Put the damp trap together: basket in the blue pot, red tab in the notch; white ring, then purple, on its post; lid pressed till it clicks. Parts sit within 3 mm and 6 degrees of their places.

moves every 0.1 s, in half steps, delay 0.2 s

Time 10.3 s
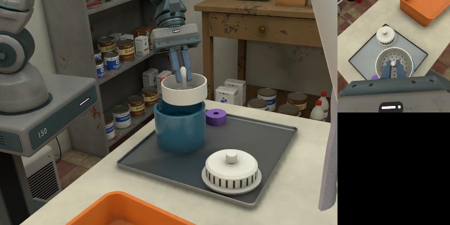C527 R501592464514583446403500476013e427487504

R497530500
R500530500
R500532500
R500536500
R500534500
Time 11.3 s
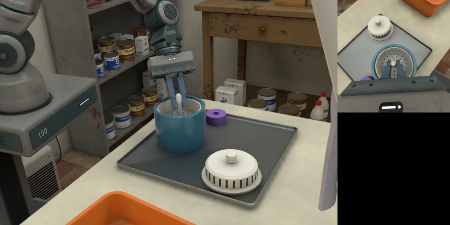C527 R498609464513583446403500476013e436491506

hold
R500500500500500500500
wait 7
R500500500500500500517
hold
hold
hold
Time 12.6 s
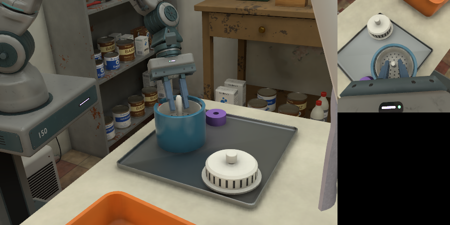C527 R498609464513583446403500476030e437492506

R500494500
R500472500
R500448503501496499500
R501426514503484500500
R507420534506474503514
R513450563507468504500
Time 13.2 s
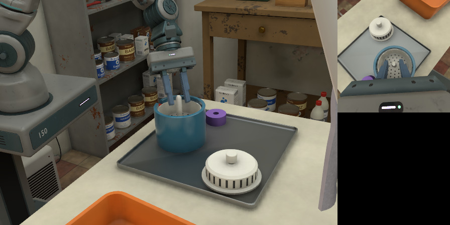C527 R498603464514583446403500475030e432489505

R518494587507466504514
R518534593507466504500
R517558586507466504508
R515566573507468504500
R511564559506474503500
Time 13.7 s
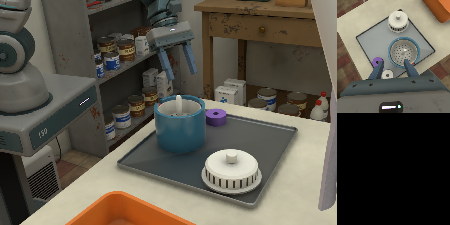C527 R502596482526587457415500448058e423485505

R506552541503482503500
R502536524501490501500
R502518510
hold
hold
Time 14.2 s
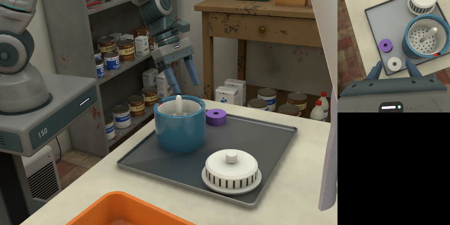C527 R505611496531589467427500431066e432490509

hold
hold
R498522496500498500500
R498546493
R500564494
R499566499
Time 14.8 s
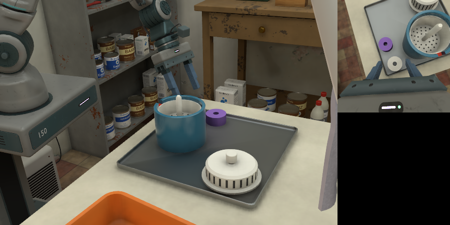C527 R505615496532589467428500431066e434491510

R500554500
R500536500e525524531
R499518499e511512521
Re503504508
R500500500
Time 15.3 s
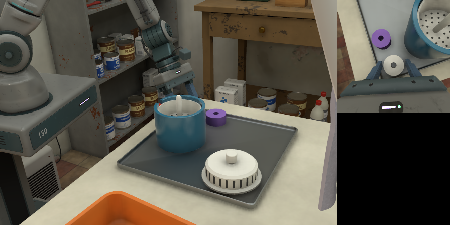C527 R505628495532589467428500431066e444498518

R500500500500500500482
hold
hold
hold
hold
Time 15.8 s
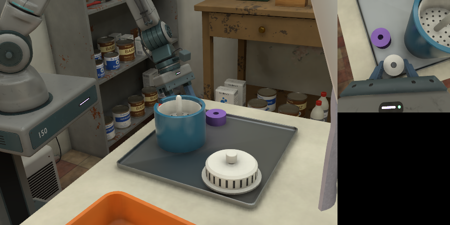C527 R505629495532589468428500430055e445499519

R500498500500500500492
hold
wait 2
R500472500
R499440499
R497414494
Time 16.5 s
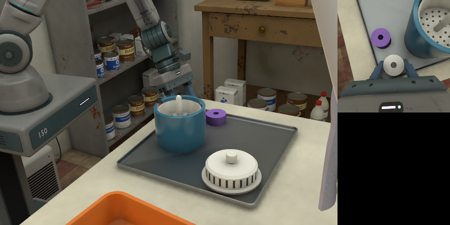C527 R505628495531589467428500430055e445499519

R497402489
R496398475
R494404456
R488422433
R485446413
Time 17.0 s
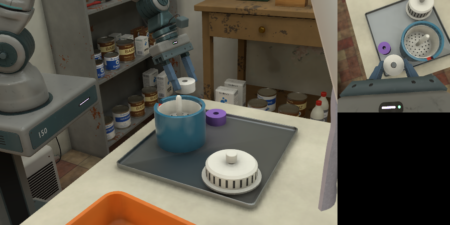C527 R504603491532589468428500430055e428487506

R484472404
R486490409
R487500428
R491502451
R495500476
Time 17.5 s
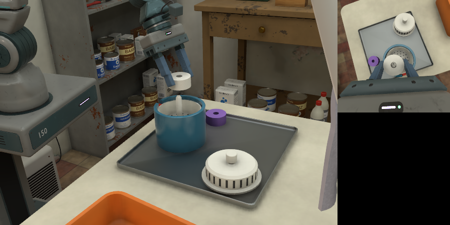C527 R500594469532589468428500430055e416483498

R498500493
hold
hold
hold
hold
hold
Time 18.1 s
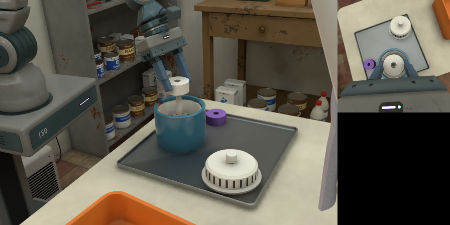C527 R499594464532589468428500430055e416483496

R500512503
R502526504
R502532504
R500530500
R500538500
R500550500
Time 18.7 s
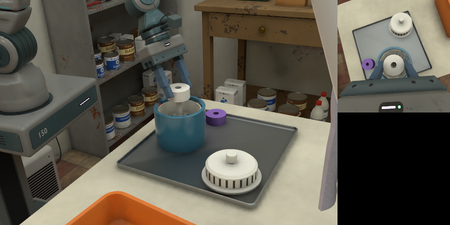C527 R499599465532589468428500430055e419484497

R500554500
R500552500
R500542500
R500528500
R500514500
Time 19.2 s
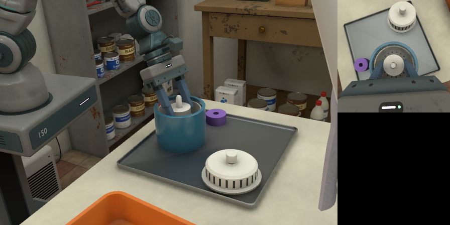C527 R499613465532589468428500430055e430488499

hold
hold
R500500500499500501510
R500500500499500501507
R500500500500500500500
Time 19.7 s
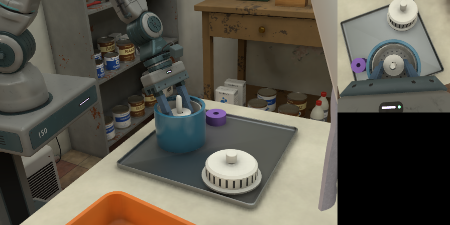C527 R499615465532589468428500430055e434490501

hold
R500496500
R500476500
R500452500
R500430500
R507418507
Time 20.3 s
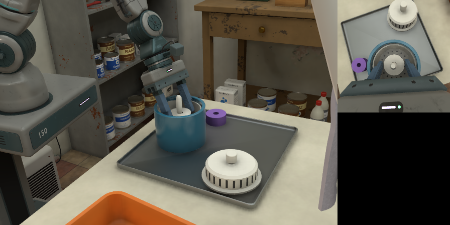C527 R499613465531589467428500430062e432489500

R525424526
R546442545501500501503
R562474557
R569504561500500500500
R566530561
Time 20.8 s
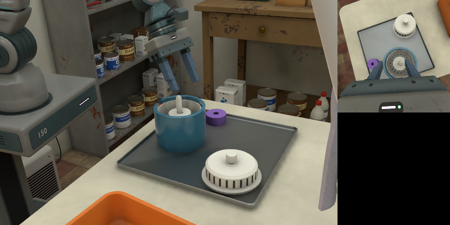C527 R505594470531589468428500430065e420484497

R561548555e569534528
R547558543
R534562531
R519552515
R507536507
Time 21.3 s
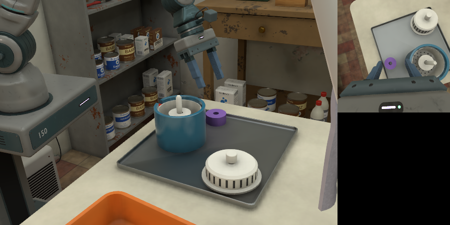C527 R521603485531589467428500430065e437492502

R503518503
hold
R499500499
hold
hold
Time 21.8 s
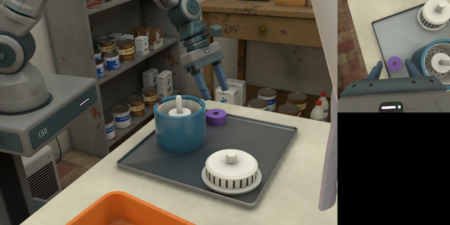C527 R524612487531589468428500430065e444497505

hold
R500522500
R500546497
R500564497
R500566500499500499500
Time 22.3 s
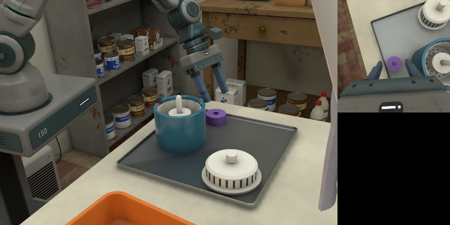C527 R524615487531589468428500430065e445497505

R500554500
R500536500
R500518500
hold
hold
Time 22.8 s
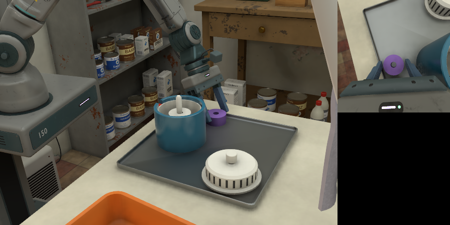C527 R524628486532589467428500431065e453505511

R500500500500500500483
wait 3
R500500500500500500491
hold
hold
R500476500
R499450499
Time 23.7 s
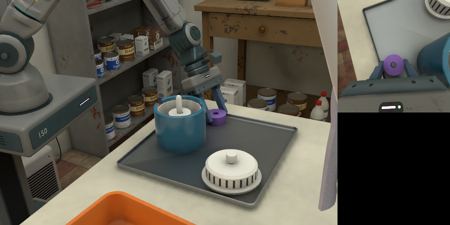C527 R524629486532589467428500431055e454505511

R497428497
R496416496
R488408489
R478408480
R466420469
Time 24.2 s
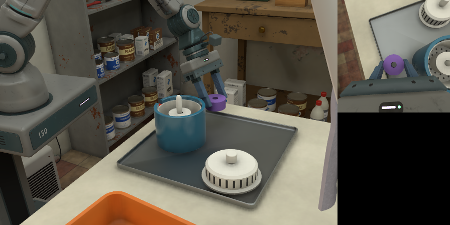C527 R524615486532589467428500431055e445498505

R454434458
R441454446
R435472441
R437490442
R444498449
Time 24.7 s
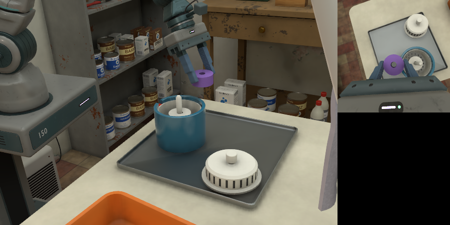C527 R513595477532589467428500430055e426487499

R457502461
R470502473
R485500487
hold
R500500500
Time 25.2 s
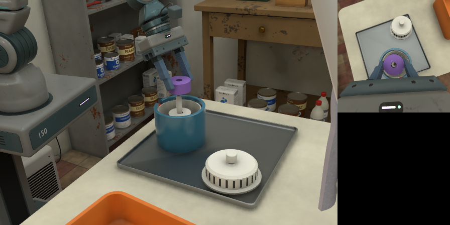C527 R499594465532589467428500430055e416483496

hold
hold
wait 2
R501512501
R502526504
R500530503
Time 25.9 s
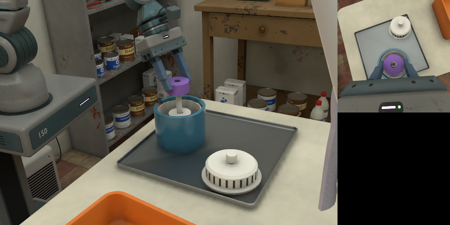C527 R499594464532589467428500430055e416483496

R499530501
R500538500
R501544501
R500540500
R499528499
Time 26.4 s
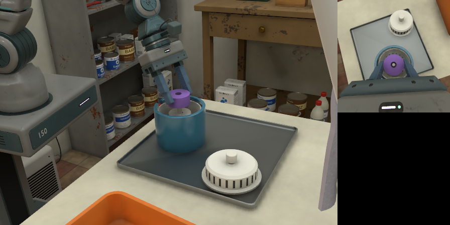C527 R499604465532589467428500431055e422485496

R500514500
hold
hold
R499500499
R499500499500500500510
R500500500500500500507
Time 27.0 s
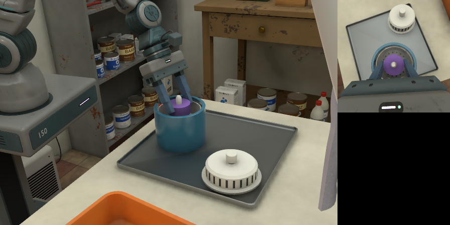C527 R499609465532589467428500430055e427487497

hold
hold
R500496500
R501474499
R503450494
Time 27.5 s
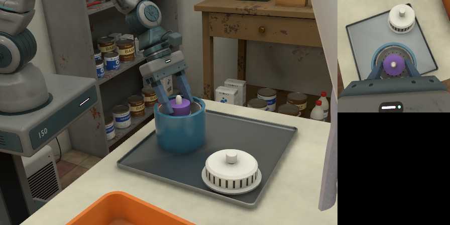C527 R499609465532589467428500431062e427487497

R510436477500502500500
R524436456500506500497
R541456434499506499500
R549482420497506497494
R553504413497508497500
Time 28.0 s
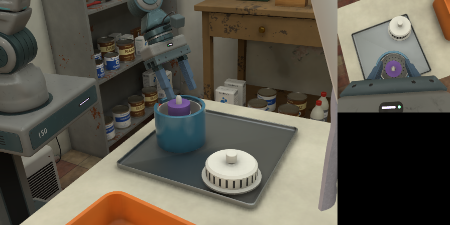C527 R502596460531589466427500432061e420485494

R553516413497508497497e559530468
R551524414497506497500e561536466
R550530418497506497500
R545534424499506499500
R540534436499506499500
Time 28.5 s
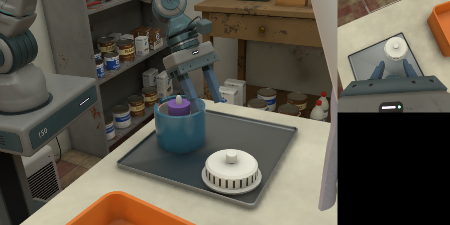C527 R515597437531588463422500437052e433492484

R528530455
R517526472497502497500
R506514487
hold
R500498500500500500500
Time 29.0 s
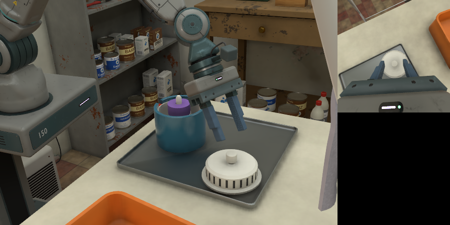C527 R524606422530587460420500440052e444501476

R500500500
hold
hold
hold
R500518500
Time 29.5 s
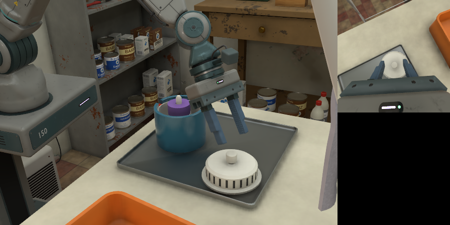C527 R525606421530587460420500440052e444502476

R500538500500500500491
R501552501
R500552503499500501492
R499544501
R500530500
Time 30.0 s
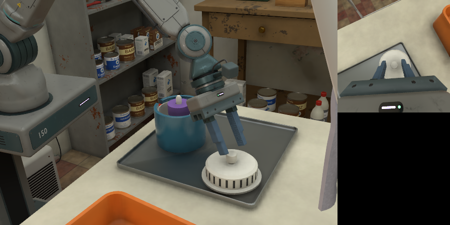C527 R525615421530587460420500441035e448505476

R499514499
hold
hold
R500500500500500500465
hold
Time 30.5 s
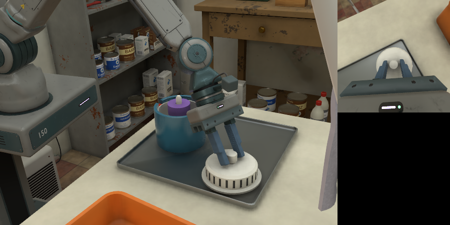C527 R524620421529587459419499441035e452508476

hold
hold
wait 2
R499472501
R496442507
R487418523
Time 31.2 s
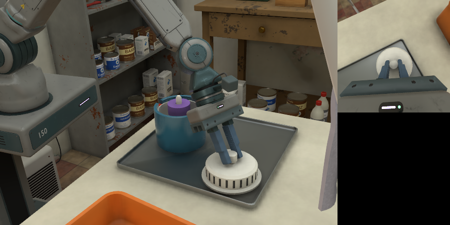C527 R524620422529587459419499441023e452508477

R474412541
R464414557
R459422568
R457432574500500500500
R453440579
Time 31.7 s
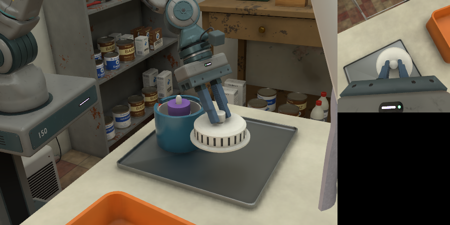C527 R518598432530586459420499440023e438496482

R448448583
R449456586
R450470584
R453486579
R466508555
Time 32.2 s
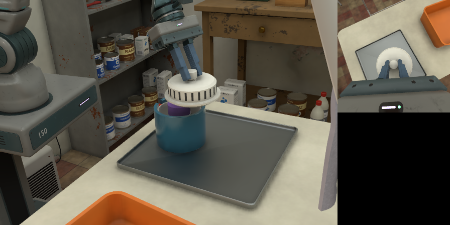C527 R505583454530586459420499440023e419484494

R482520532
R494518513503500500500
hold
hold
hold
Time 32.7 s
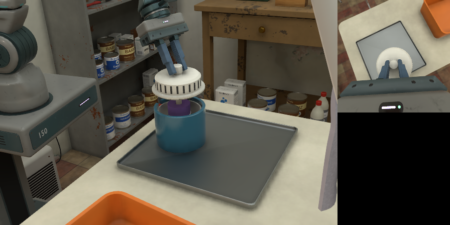C527 R499585465530587460420500440023e412482498

hold
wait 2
R500516500
R500532500
R500534500
R500530500
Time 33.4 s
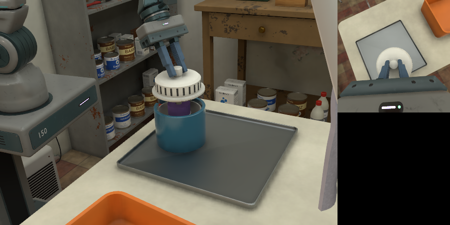C527 R499588465530587460420500440023e413482498

R500524500
R500522500
R500518500
R500512500
R499506501
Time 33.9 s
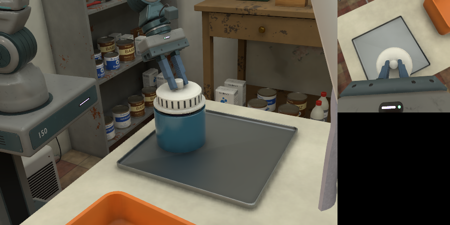C527 R499595465530587460420500440023e418484498

hold
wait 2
R500502503
hold
R497502503
R496502502
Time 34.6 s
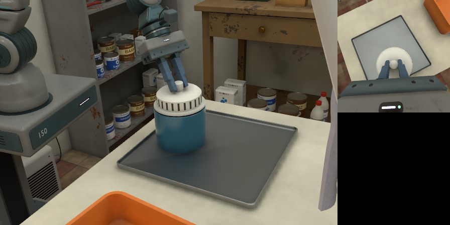C527 R499596465530586460420500441023e419484498

R497502497
R499500499500500500500
R501498499
hold
hold
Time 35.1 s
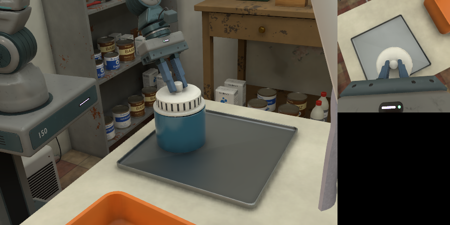C527 R499596465530586460420500440023e419484498

R500500500
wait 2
R500504500
R500508500
R500512500
R500516500
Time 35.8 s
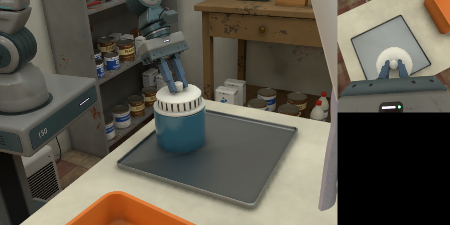C527 R499597465530586460420500440023e419484498

R500522500
R501526499
R500528500
R500530500
hold
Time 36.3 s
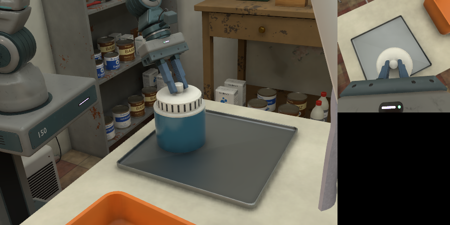C527 R499597465531586459420500440023e420484498

hold
R500520500
R500508500
R499502501
R499496501
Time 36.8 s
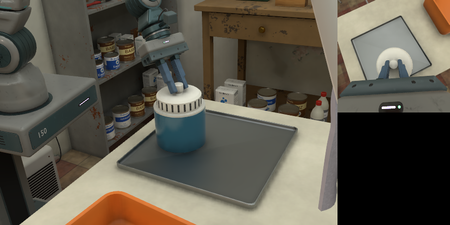C527 R499597465531586458420500441023e420484498

R499494501
hold
hold
R499496501
R500498500500500500522
hold
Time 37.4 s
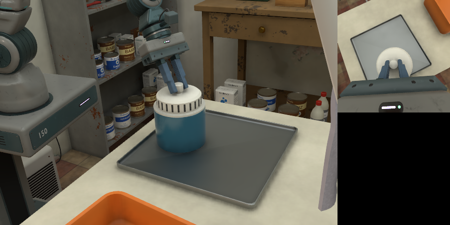C527 R499597465530586460420500440023e420484498

hold
hold
R499498501
R497476503
R495452506
R484432518
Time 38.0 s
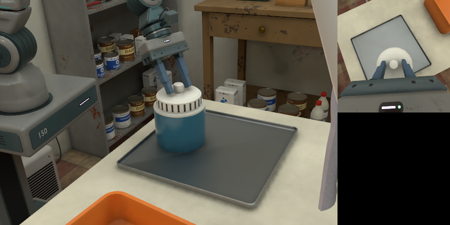C527 R499596465530586460420500440045e419484498

R473424532
R467426543
R465438544
R473456535
R484470523
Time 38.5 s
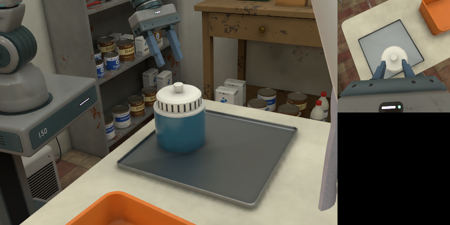C527 R494579471530586459420500440045e403480501

R493486510
R499496501
R500500500
hold
hold
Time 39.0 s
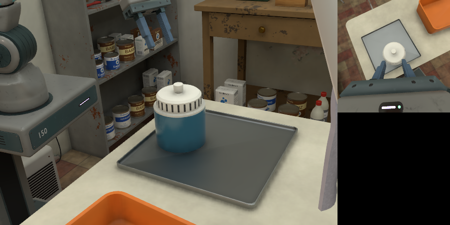C527 R490572477530586459420500440045e395479503

hold
hold
hold
hold
hold
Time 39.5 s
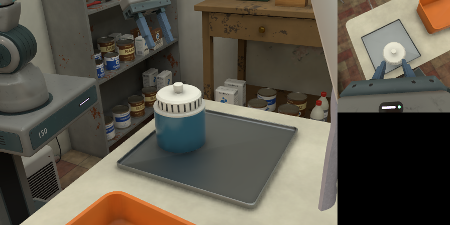C527 R490572477530586459420500440045e395479503

hold
hold
hold
hold
hold
